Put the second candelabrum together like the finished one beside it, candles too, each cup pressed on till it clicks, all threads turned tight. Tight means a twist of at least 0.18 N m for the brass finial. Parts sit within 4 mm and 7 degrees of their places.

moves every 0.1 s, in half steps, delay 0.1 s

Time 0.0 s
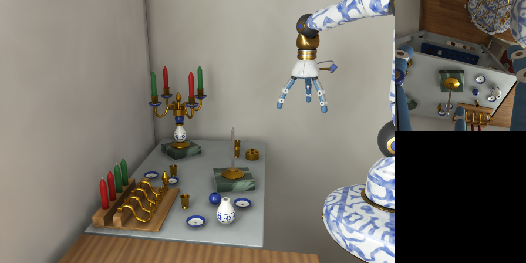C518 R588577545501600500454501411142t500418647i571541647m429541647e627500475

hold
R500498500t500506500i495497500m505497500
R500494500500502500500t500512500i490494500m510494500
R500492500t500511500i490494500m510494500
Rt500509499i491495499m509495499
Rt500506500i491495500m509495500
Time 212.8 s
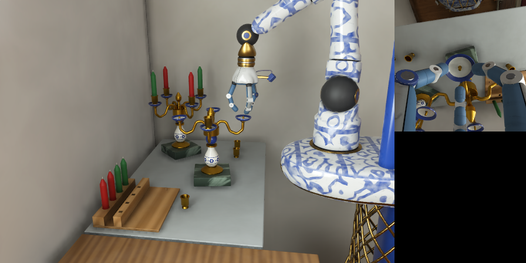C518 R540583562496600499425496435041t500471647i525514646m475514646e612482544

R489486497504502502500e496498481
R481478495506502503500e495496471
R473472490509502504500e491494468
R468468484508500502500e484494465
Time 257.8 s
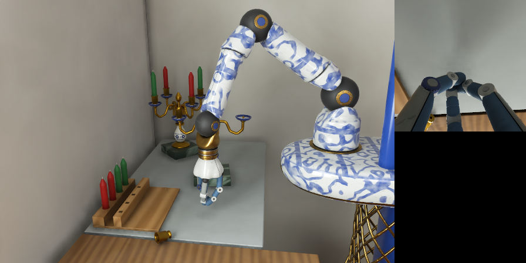C518 R505642502500600500569500428003t500500644i488505640m490489645e544512529

hold
Ri516498507
Rt500496502m506511501
Rt500497501i514497505m508510500
Rt500498501i513496505
Ri512496505m509510500
Rt500499501m509509500
Rt500498501
Rm508509500
Rm508510500
hold
Rm508509500
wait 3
Rt500497501
hold
hold
Rt500498501
hold
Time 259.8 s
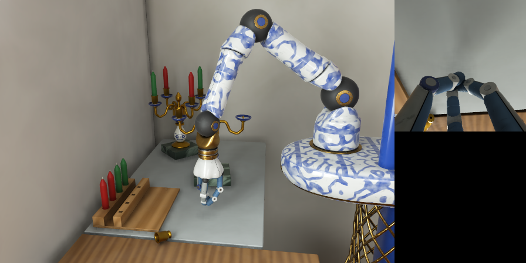C518 R505642502500600500569500428002t500499644i489506639m490489645e544512529

Ri511497505
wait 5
Rt500497501
Rm508508500
hold
Rt500498501
Rt500498501m508508499
hold
hold
R494482494500518500500t500497502i509502505m505504500
R488468488500538500500t500489503i515506506m499507501
R483468482498560501500t500477503i526512507m488514502
R481476479497578502500t500470502i532515506m481519502
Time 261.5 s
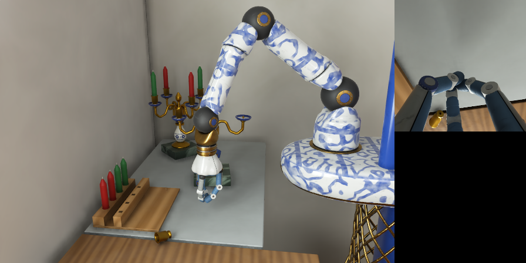C518 R503637500500600499550500413007t500491646i500510644m486493646e546510527

R478482478497588502500t500477501i527507503m483515501
R479486480498588501500i516502501m491513501
R479490480497588499500t500497500i508498500m498509500
R481492479496588500500m501506500
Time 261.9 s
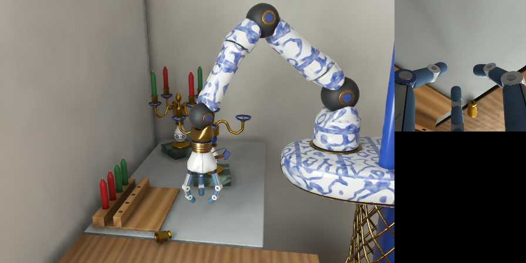C518 R498634496498600498488498401045t500469647i525517647m472511647e547509519

R481492479494590501500t500501500i501499500
R479492480494588501500i500499500m501501500
R478494478495588499500
R478496478495590499500
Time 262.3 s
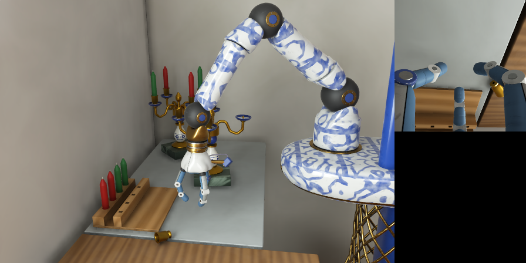C518 R494632491496600496431495428045t500469647i526516646m473514647e548509512

R478496478495590499500t500501500m501501499
R479496480493588500500
R479498480492588498500
R479498480492588498500
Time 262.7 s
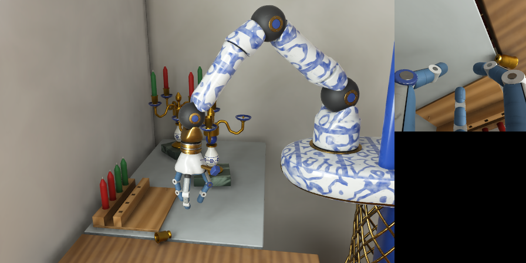C518 R489632487494600495401493484044t500470647i526516646m474515646e548511505

R478498478492588498500
R478498478492590498500
R478498478492588498500
R479500480491588496500
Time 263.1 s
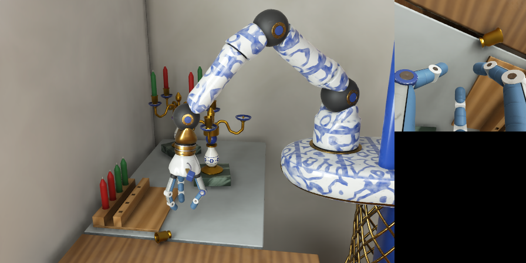C518 R485631482492599494412496547044t500470647i526516646m474515646e549514498

R481502479491588496500
R478500478489588497500
R480502477489588497500
R478502478488588495500
